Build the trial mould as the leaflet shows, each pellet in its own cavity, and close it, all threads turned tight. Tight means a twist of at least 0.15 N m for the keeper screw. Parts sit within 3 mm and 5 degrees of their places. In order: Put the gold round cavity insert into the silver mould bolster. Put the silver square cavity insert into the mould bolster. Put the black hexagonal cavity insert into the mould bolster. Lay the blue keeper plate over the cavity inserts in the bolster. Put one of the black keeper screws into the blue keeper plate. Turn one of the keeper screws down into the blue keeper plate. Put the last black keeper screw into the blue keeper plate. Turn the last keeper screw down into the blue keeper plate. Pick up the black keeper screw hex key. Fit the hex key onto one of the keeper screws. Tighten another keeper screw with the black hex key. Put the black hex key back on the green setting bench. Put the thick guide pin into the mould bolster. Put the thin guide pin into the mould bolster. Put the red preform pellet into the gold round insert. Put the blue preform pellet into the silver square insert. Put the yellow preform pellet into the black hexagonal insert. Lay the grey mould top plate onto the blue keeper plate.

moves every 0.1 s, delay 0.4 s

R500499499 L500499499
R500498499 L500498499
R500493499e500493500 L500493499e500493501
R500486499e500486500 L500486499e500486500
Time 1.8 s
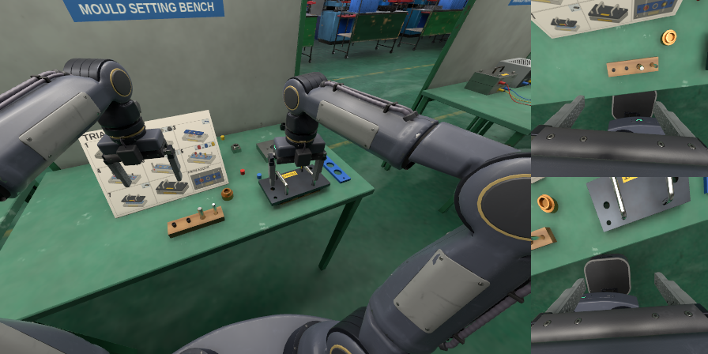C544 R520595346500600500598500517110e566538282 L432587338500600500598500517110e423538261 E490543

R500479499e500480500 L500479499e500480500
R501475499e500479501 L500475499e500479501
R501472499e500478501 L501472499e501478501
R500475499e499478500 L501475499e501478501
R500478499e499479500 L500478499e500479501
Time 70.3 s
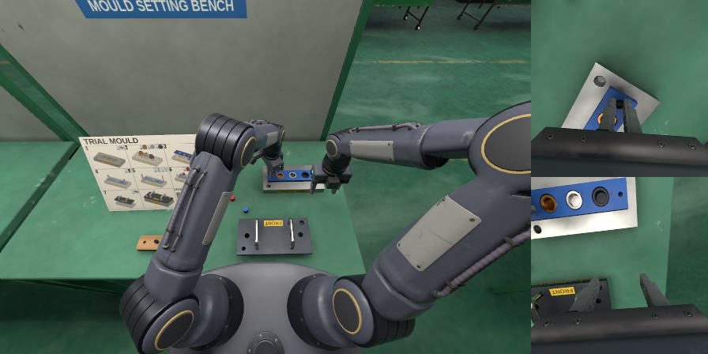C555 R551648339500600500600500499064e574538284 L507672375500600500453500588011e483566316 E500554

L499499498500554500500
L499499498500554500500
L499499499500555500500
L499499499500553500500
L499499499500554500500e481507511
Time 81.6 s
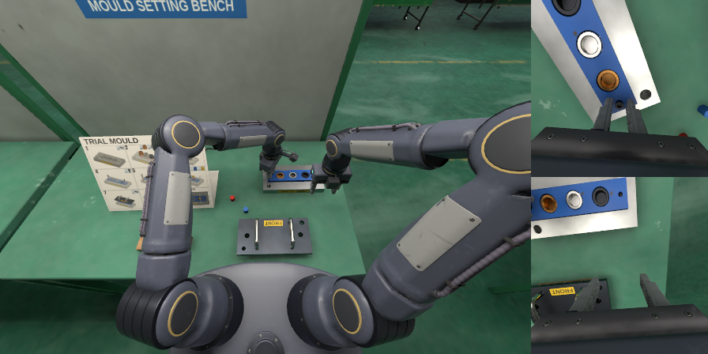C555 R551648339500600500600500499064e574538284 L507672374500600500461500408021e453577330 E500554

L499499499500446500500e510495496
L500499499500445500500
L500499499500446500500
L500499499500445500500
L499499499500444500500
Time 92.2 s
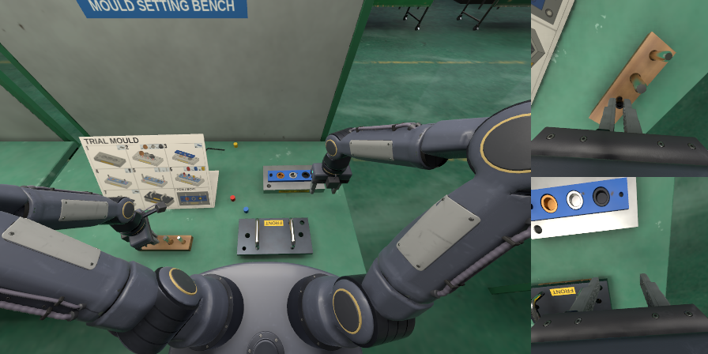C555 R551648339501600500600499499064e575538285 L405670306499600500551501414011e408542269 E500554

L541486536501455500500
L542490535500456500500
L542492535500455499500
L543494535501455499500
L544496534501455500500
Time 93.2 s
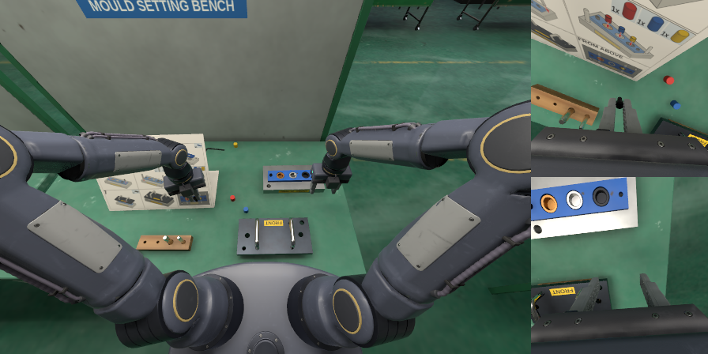C555 R551648339501600500600499499064e574538285 L442652337499600500592501540011e420541284 E500554

L531506538501456499500
L529505541501455500500
L526505541501456500500
L524505540501457500500
L521504537500460500500
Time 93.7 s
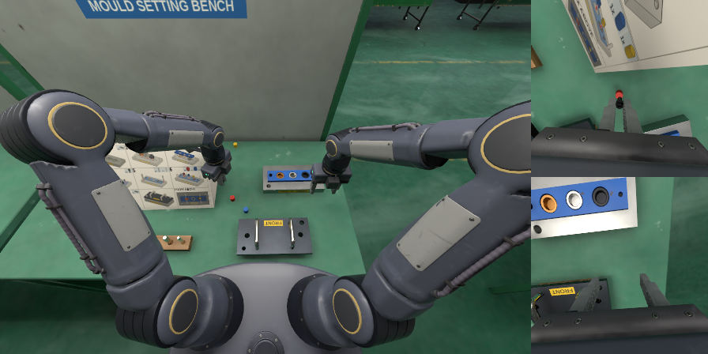C555 R551648339501600500600499499064e574538285 L462654356500600499534501594011e433546303 E500554

L515503528500468500500
L510502519501477500500
L505501509501488500500
hold
hold
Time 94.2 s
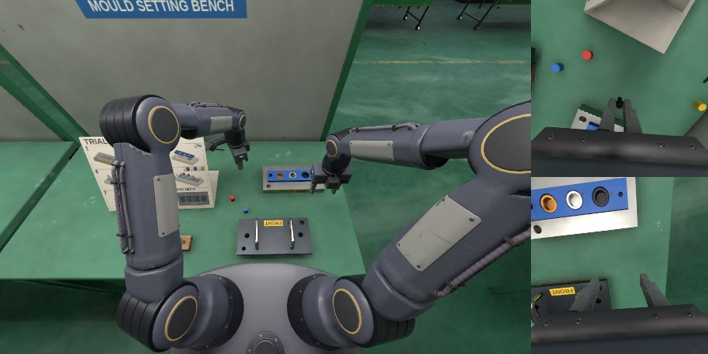C555 R551648339501600500600499499064e574538284 L476657377500600499457501590011e451556316 E500554

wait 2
L499499499
hold
L499499499
L499499499
hold
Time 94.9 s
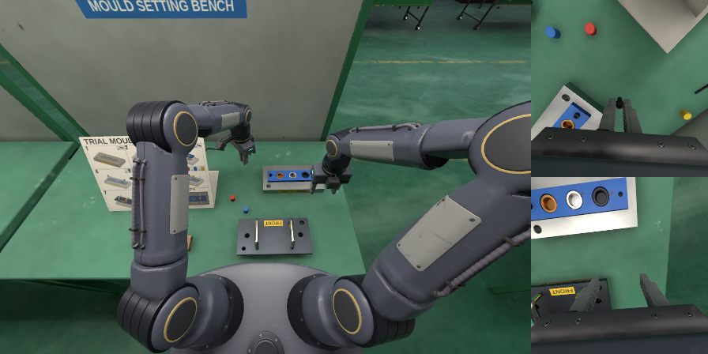C555 R551648339500600500600500499064e574538284 L479658383500600499439500579011e456560319 E500554

hold
B500500499
B499503493
B498508480
B496514464
B495518451
B494522440
B494525433
B493529426
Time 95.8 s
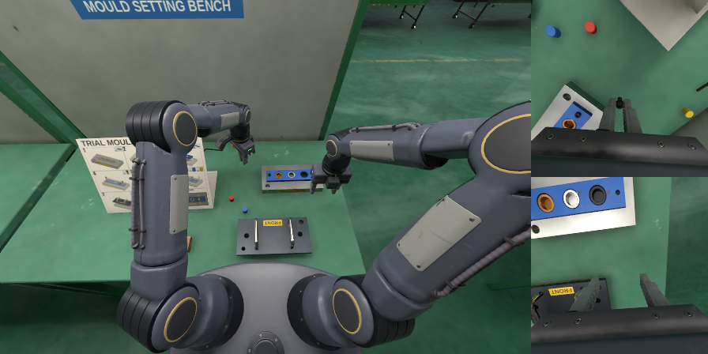C555 R551648339500600500600500499064e574538284 L479658383500600499439500579011e455560319 E500554

B493529425
B494528426
B494526429
B494523437
B495520448
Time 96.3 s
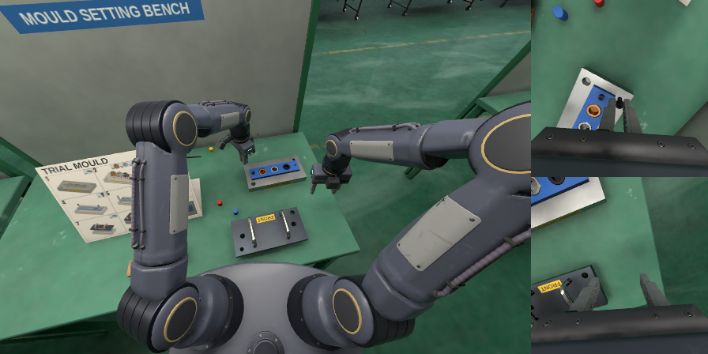C555 R551648339500600500600500499064e574538284 L479658383500600499439500579011e455560319 E500554

B496515460
B497509475
B499504488
hold
hold
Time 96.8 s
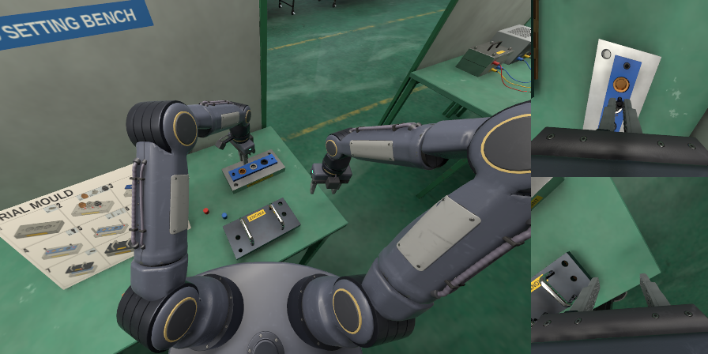C555 R551648339500600500600500499064e574538285 L479658383500600499439500579011e455560319 E500554

hold
hold
L510497506
L521495515
L533495524
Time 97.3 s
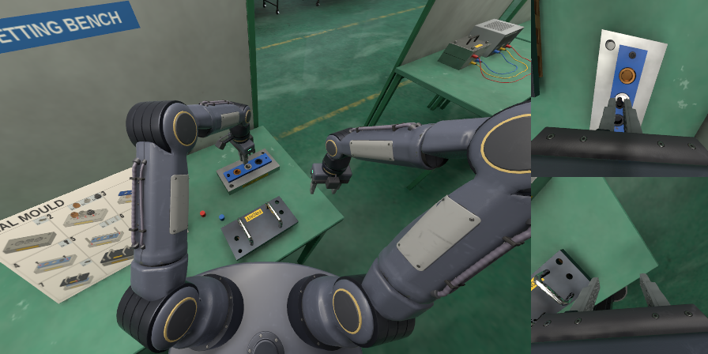C555 R551648339500600500600500499064e574538284 L479658383500600499439500579011e455560319 E500554

L540497529501499500500
L541506529
L534515524
L522519516
L511518508
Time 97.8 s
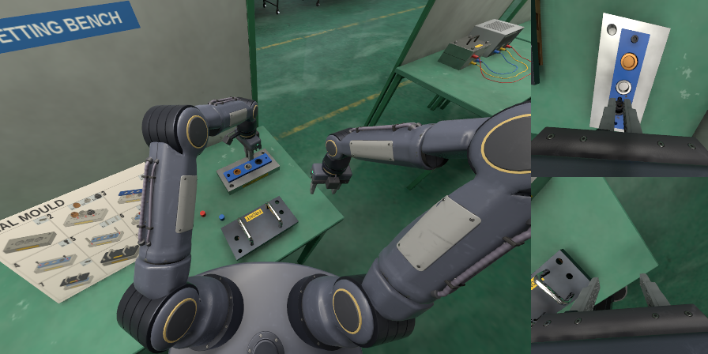C555 R551648339501600500600499499064e574538285 L487657389500600499439501579011e461565323 E500554

L503511503
hold
hold
hold
L499500498
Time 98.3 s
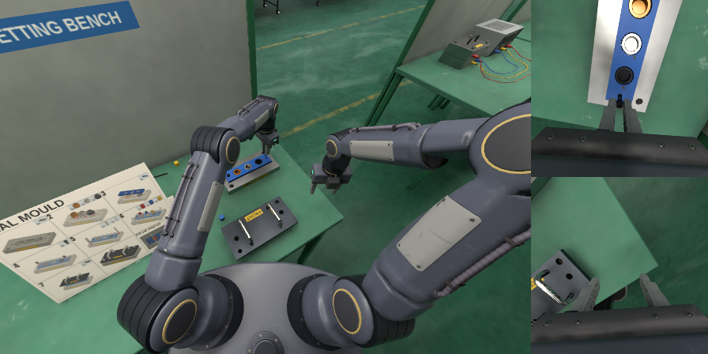C555 R551648339500600500600500499064e574538284 L502664399500600500438500579011e473584330 E500554

L499502498
L499503499
L498503499
L499503499
L499504499
L499504499
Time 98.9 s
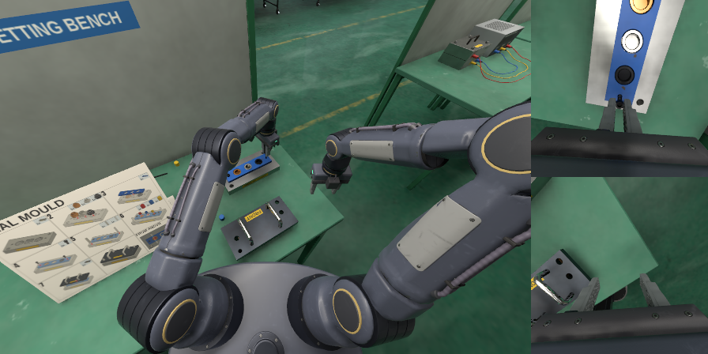C555 R551648339500600500600500499064e574538284 L503665400500600500438500579011e473584330 E500554

L499503499
L499503499
L499504499
L499504499
L500503498
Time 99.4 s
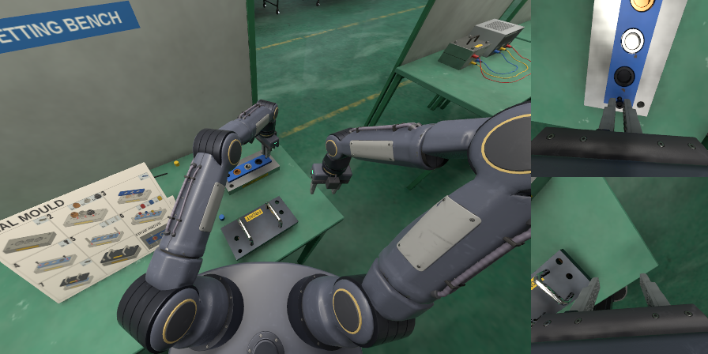C555 R551648339500600500600500499064e574538284 L502668400500600500438500579011e473586330 E500554

L500503498
L500503499
L499499499
hold
hold
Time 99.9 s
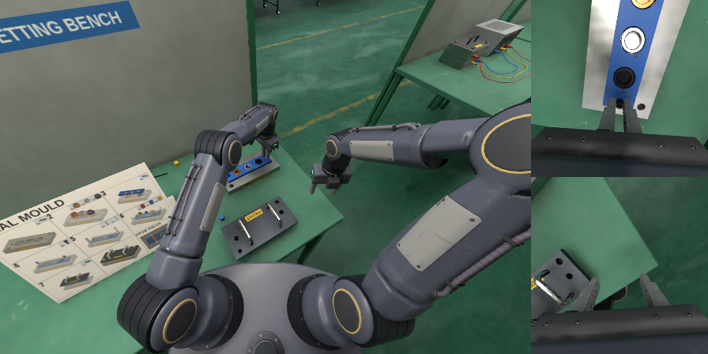C555 R551648339500600500600500499064e574538284 L502670400500600500438500578011e473587331 E500554

hold
hold
hold
L499499499500501500500
L499500499500508500500
L499501498500516500500
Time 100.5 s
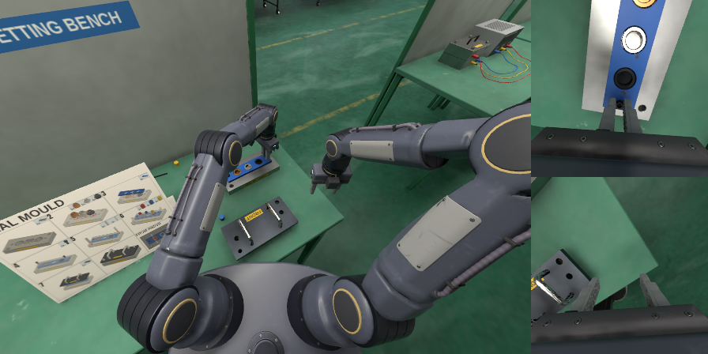C555 R551648339500600500600500499064e574538284 L502671400500600500438500579011e473587331 E500554

L499500498500528500500
L499500499500538500500
L500499499500547500500
L499499499500553500500
L499499499500555500500
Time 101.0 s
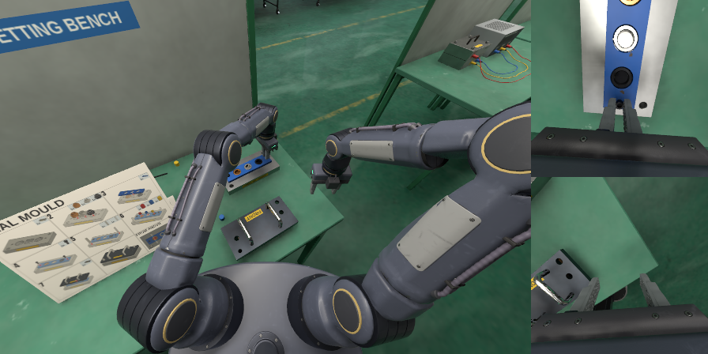C555 R551648339500600500600500499064e574538284 L502671400500600500452500588011e473587331 E500554

L499500498500557500500
L500500498500556500500
L499499499500556500500
L499499499500556500500
L499499499500557500500
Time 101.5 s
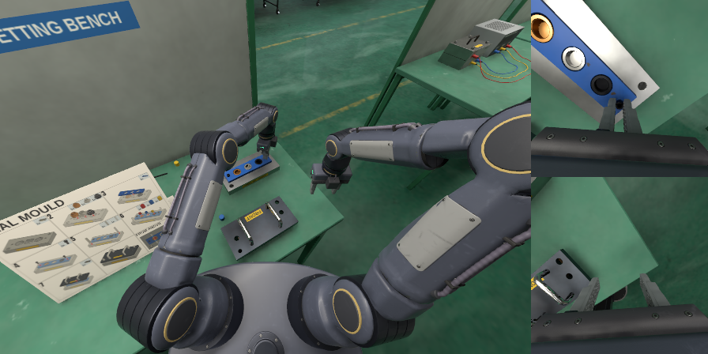C555 R551648339500600500600500499064e574538284 L502671400500600500539500592011e470588332 E500554

L499499498500556500500
L499499498500557500500
L499499499500557500500
L499499499500556500500
L499499499500556500500
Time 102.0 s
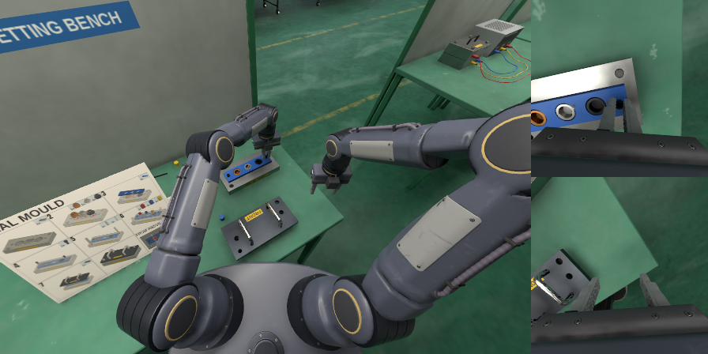C555 R551648339500600500600500499064e574538284 L502671400500600500599500515011e467589333 E500554

L499499499500556500500e494507503
L499499499500556500500
L499499499500558500500
L499499499500558500500
L499499499500556500500
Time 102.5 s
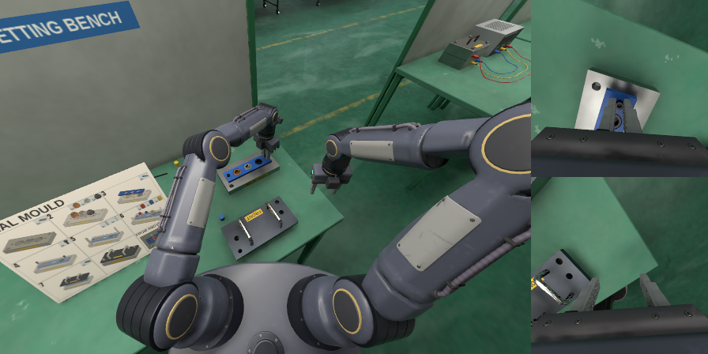C555 R551648339500600500600500499064e574538284 L502671400500600500564500423011e465590334 E500554

L499499499500556500500
L499499499500557500500
L499499499500556500500
L499499499500555500500
L499499499500550500500e494507501
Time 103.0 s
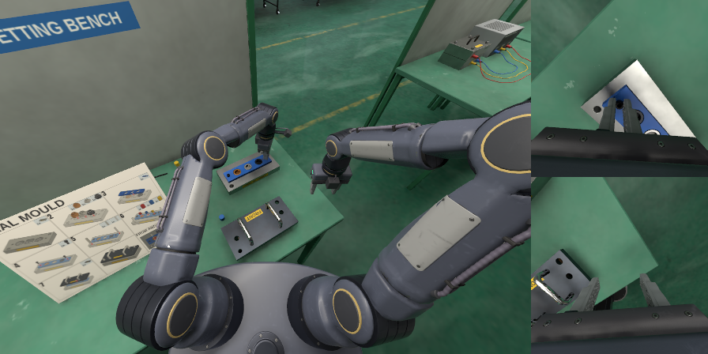C555 R551648339500600500600500499064e574538284 L502671400500600500466500406011e462593335 E500554

L499499499501543500510
L499499499500527499500
L499499499500510500500
hold
hold
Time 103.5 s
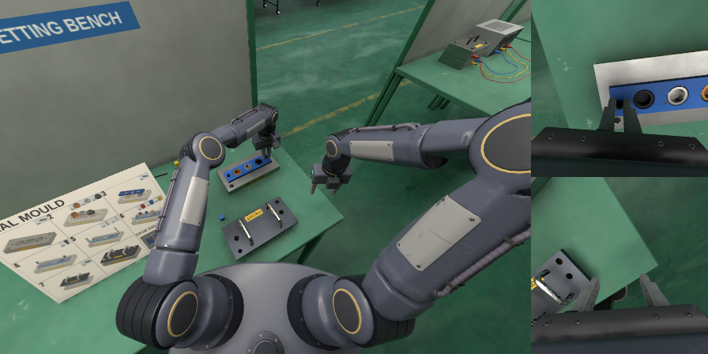C555 R551648339500600500600500499064e574538284 L502671400500600500403500474011e460595336 E500554

hold
L500499499500498499500
L500499499500492499500
L499499499500484500500
L500499498500473500500
L500499498500462500500
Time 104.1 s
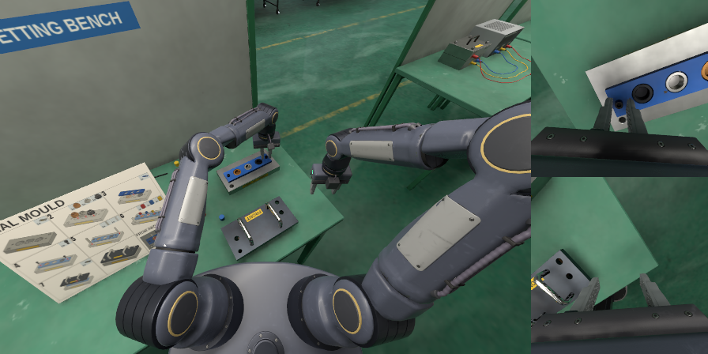C555 R551649339500600500600500499064e574538284 L502671400500600500401500490021e460595336 E500554

L500499499500453500500
L499499499500447500500
L499499499500445500500
L499499499500443500500
L500499499500444500500
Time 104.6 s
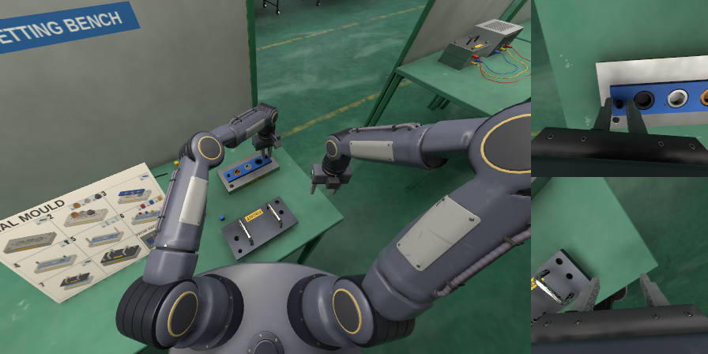C555 R551648339500600500600500499064e574538284 L502671400500600500411500454021e460594336 E500554

L500499498500443500500
L499499498500444500500
L499499499500443500500
L499499499500443500500
L500499499500444500500e504502500
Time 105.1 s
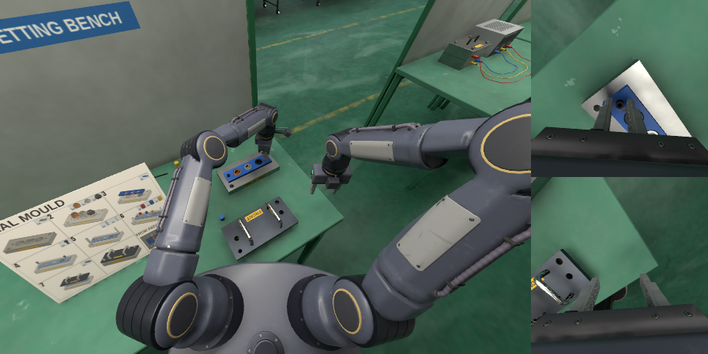C555 R551648339500600500600500499064e574538284 L502671400500600500491500400021e463592335 E500554

L499499499500444500500
L499500498500445500500
L499499498500444500500
L500499499500443500500
L500499499500443500500
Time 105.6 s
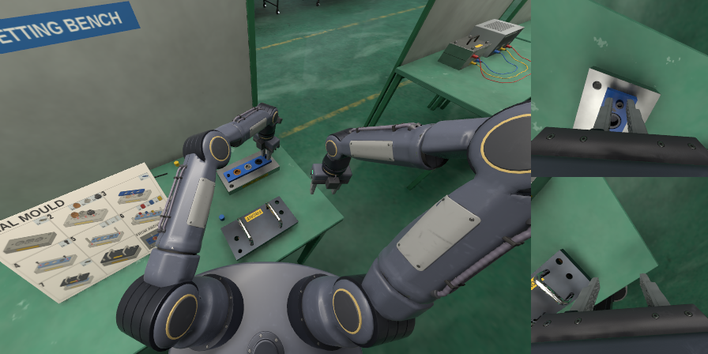C555 R551648339500600500600500499064e574538284 L502671400500600500580500440021e465591334 E500554

L499500499500444500500
L499499499500443500500
L500499499500443500500
L500499498500445500500
L499499499501445500500
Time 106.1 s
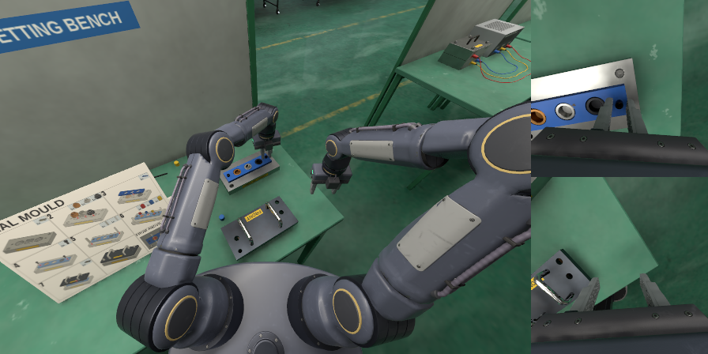C555 R551648339500600500600500499064e574538284 L503671400500600500594500535021e468589333 E500554

L499499499501444500500
L499499499500444500500
L499500498500449500500
L499499499500457500500e501502500
L500499499500475500500
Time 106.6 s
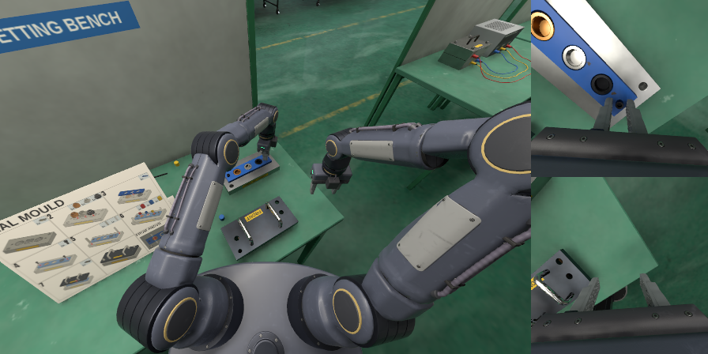C555 R551648339500600500600500499064e574538284 L502671400500600500519500598021e471588332 E500554

L499499499500490500500
hold
L499498499501500500479
hold
hold
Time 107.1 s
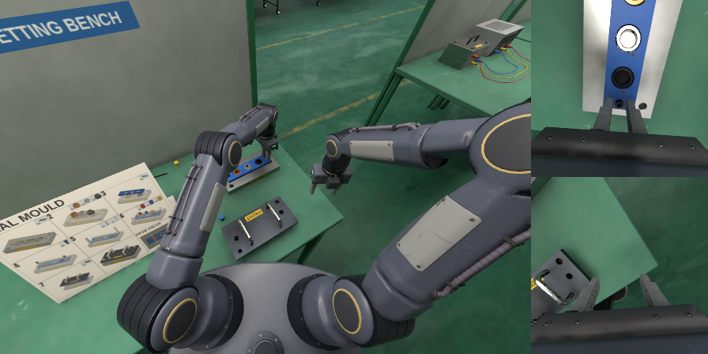C555 R551648339500600500600500499064e574538284 L502671400500600499442500582021e473588331 E500554

hold
hold
hold
L499500499
hold
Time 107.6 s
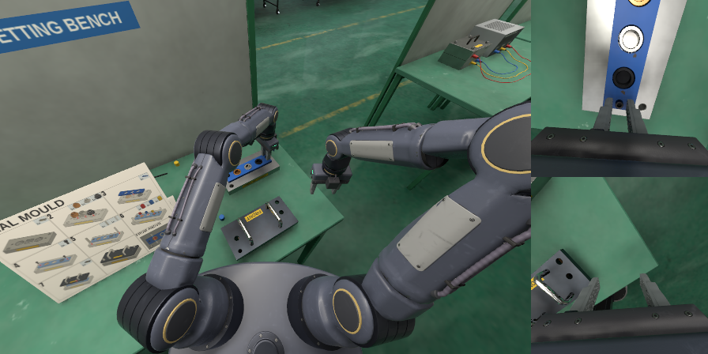C555 R551648339500600500600500499064e574538284 L502671400500600500441500581021e473587331 E500554

hold
L499500499500516500500
L499500499500533500500
L499500499500545500500
L499500499500550500500
L499500499500553500500
L499500499500554500500
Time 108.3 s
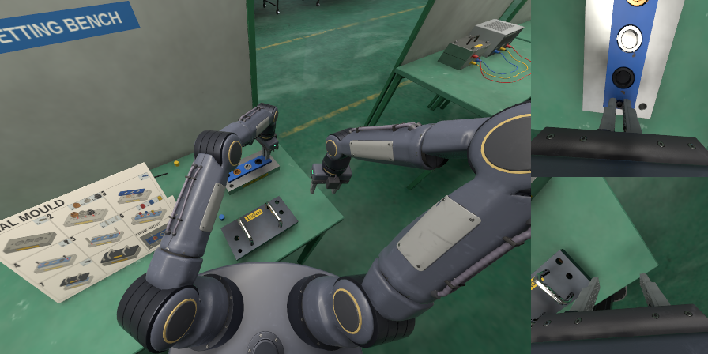C555 R551648339500600500600500499064e574538284 L502671400500600500448500585011e473587331 E500554

L499500499500553500500
L499500499500554500500
L499500499500553500500
L499500499500553500500
L499500499500553500500
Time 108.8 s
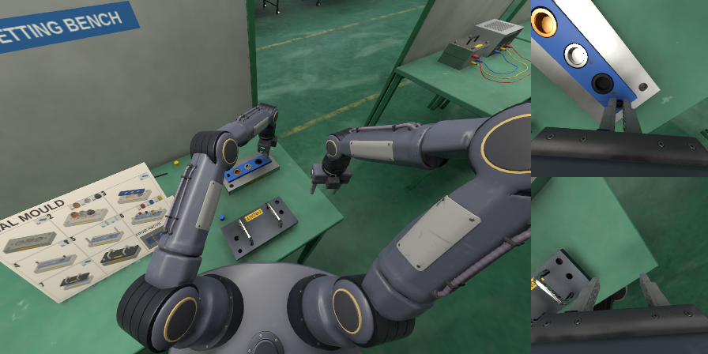C555 R551648339500600500600500499064e574538284 L502671400500600500534500594011e470588332 E500554

L499500499500552500500
L499500499500554500500
L499500499500553500500
L499501499500554500500
L499501499500554500500
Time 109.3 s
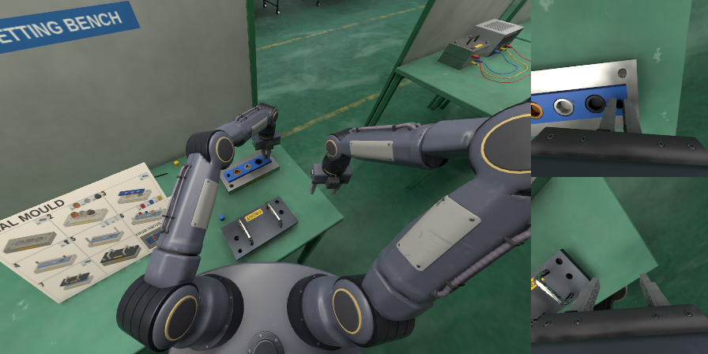C555 R551648339500600500600500499064e574538284 L502671400500600500597500525011e467589333 E500554

L499501499500553500500
L499501499500553500500e494508503
L499501499500553500500
L499501499500554500500
L499501499500553500500
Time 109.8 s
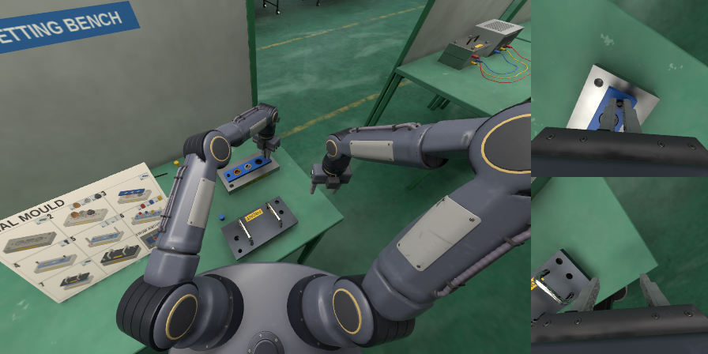C555 R551648339500600500600500499064e574538285 L502671400500600500575500434011e465591334 E500554

L499501499500554500500
L499501499500553500500
L499501499501552500500
L499501499501553500500
L499501499500552500500
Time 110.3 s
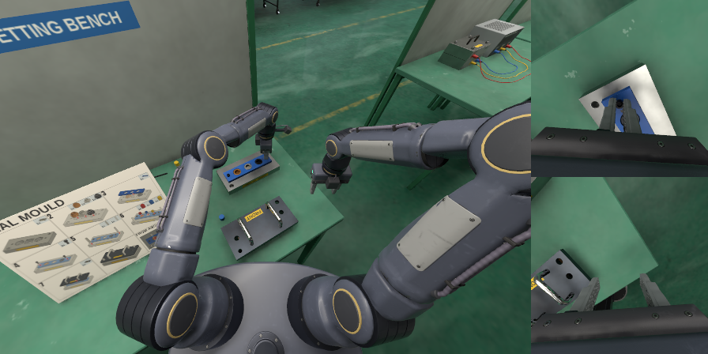C555 R551648339500600500600500499064e574538284 L502671400500600500488500401011e462593335 E500554

L499501499500549500500
L499501499500540500511
L499501499500524500500
L499501499500509500500
hold
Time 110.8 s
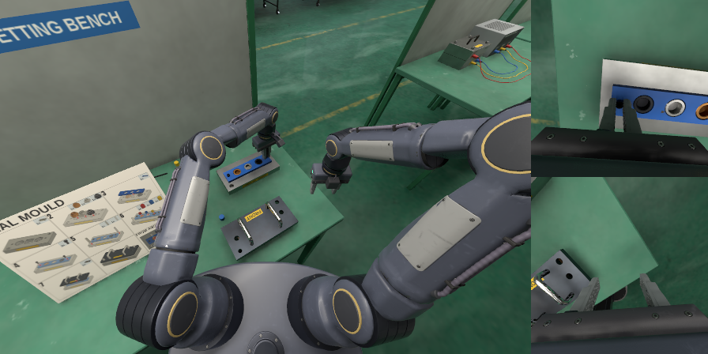C555 R551648339500600500600500499064e574538284 L502671400500600500412500453011e461594336 E500554

L500500499500497500500
L500498498500484500500
L500498498500469500500e501501500
L500499499500456500500
L499500499500449500500
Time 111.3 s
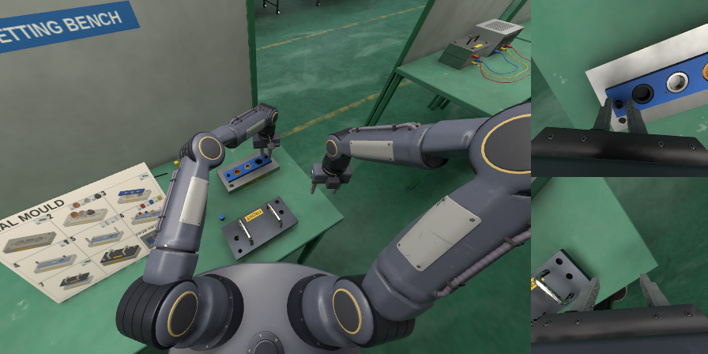C555 R551648339500600500600500499064e574538284 L502672400500600500401500490022e460595336 E500554

L500499499501447500500
L499498499501447500500
L499499498500447500500
L499499499500447500500
L500499499500447500500
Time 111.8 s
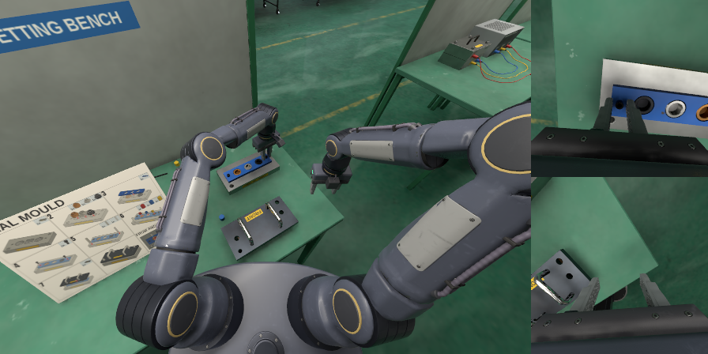C555 R551648339500600500600500499064e574538284 L502672400500600500423500436022e461594336 E500554

L500499499500447500500
L499499499500447500500
L499499499500446500500e502501499
L499499499500446500500
L500500498500446500500
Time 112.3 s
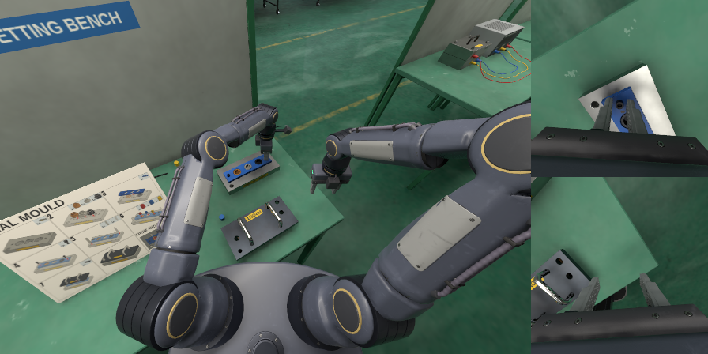C555 R551648339500600500600500499064e574538284 L502672400500600500509500400022e463592335 E500554

L500500498501447500500
L499499499501447500500
L499499499500448500500
L500499499500447499500
L499500498500446500500
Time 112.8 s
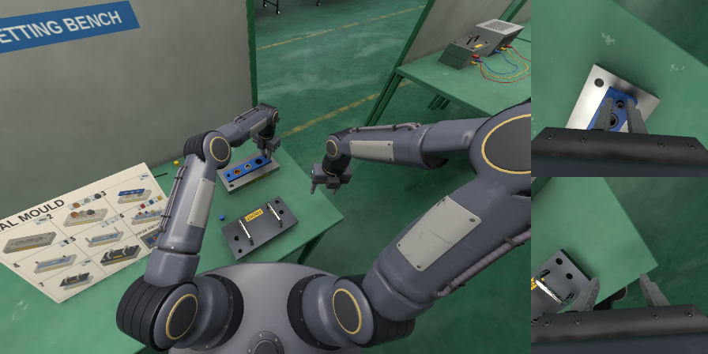C555 R551648339500600500600500499064e574538284 L502672400500600500587500451022e465591334 E500554

L499499499500447500500
L500500499500446500500
L500499499500446500500
L499499499500447500500
L499499499500446500500
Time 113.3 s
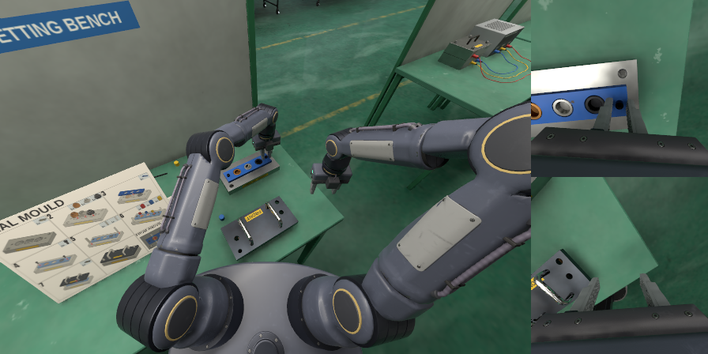C555 R551648339500600500600500499064e574538284 L502672400500600500590500544022e468589333 E500554

L499500499501447500500e502500500
L499499499501448500500
L499499499500452500500
L500499498500459500500
L499500498500476500500
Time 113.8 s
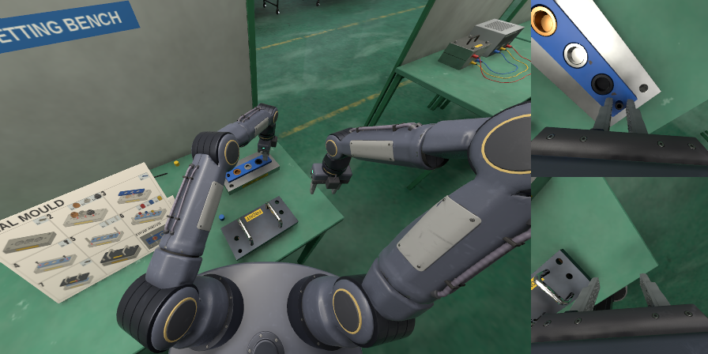C555 R551648339500600500600500499064e574538284 L502672400500600499514501599022e471589332 E500554

L499499499
hold
L499499499500500500479
hold
hold
